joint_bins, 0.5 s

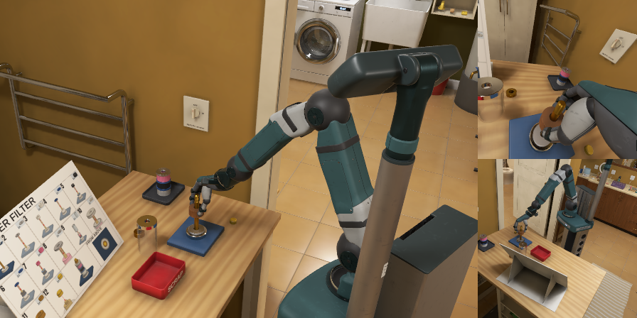R joints -5 19 123 -4 31, 588 74 120, 11 32 -94, 94 -33 0, 39, tips 15 19 124, 21 74 126, 4 73 125. Torso joints 638. Base. Camera -398 858 1020, 62 -60 -50, -67 -74 5

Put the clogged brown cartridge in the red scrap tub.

120 93 121 167 137 64 128 128 128 128 128 128 128 128 128 128 128 128 128
